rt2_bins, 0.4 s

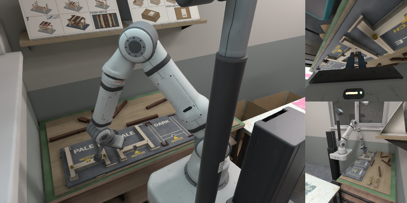R 400 218 74, 36 -41 -84, 74 67 -1, 11. Base. Camera -311 446 751, 74 -43 -51, -51 -86 -1

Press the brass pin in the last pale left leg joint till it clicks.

0 128 128 125 127 126 128 255 128 128 128
